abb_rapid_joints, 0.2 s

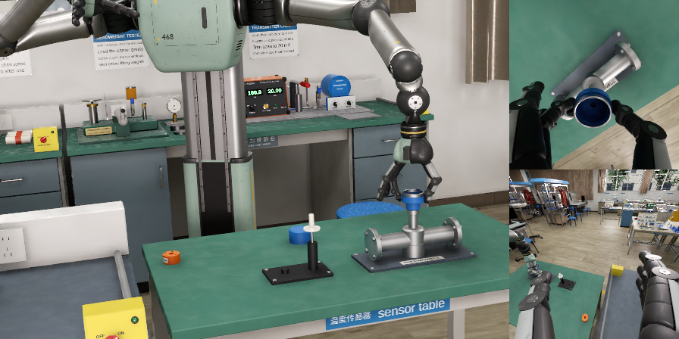R joints 64 58 -30 142 -61 -18 -157, 508 -75 1427, 68 67 -29, 71 -70 7, 126, tips 0 -75 145, 23 74 147, 0 74 147, -23 74 147. L joints 77 67 -106 54 -65 11 -28, 464 660 957, -1 1 -100, 31 95 0, 49, tips 0 32 145, 23 -80 145, 0 -34 146, -23 -78 145. Torso joints 910. Base. Camera 2204 686 1437, -95 -23 -23, -22 97 -5
T_ROB_R: MoveAbsJ [64.3,58.4,-30.1,142.5,-60.8,-17.7,-156.7], vmax, fine, tool0;
T_ROB_R: g_MoveTo 126.1;
T_ROB_R: Set_thumb [0.0,-75.3,145.1];
T_ROB_R: Set_index [23.0,73.6,146.7];
T_ROB_R: Set_middle [0.0,73.6,146.7];
T_ROB_R: Set_ring [-23.0,73.6,146.7];
T_ROB_L: MoveAbsJ [77.3,67.3,-105.5,54.4,-65.1,10.8,-27.5], vmax, fine, tool0;
T_ROB_L: g_MoveTo 48.8;
T_ROB_L: Set_thumb [0.0,32.2,144.7];
T_ROB_L: Set_index [23.0,-79.9,144.5];
T_ROB_L: Set_middle [0.0,-34.3,146.5];
T_ROB_L: Set_ring [-23.0,-78.1,145.2];
Set_torso [910.1];
Set_base [0.0,0.0,0.0];

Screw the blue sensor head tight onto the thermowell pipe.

T_ROB_R: MoveAbsJ [64.1,58.7,-29.9,142.6,-60.6,-17.5,-156.7], vmax, fine, tool0;
T_ROB_L: MoveAbsJ [81.5,67.5,-112.1,56.3,-62.8,13.5,-52.1], vmax, fine, tool0;
T_ROB_L: g_MoveTo 34.2;
T_ROB_L: Set_thumb [0.0,-1.5,130.9];
T_ROB_L: Set_index [23.0,-78.9,144.5];
T_ROB_L: Set_middle [0.0,15.0,123.5];
T_ROB_L: Set_ring [-23.0,-77.9,145.3];
Set_base [-0.1,-0.2,0.0];
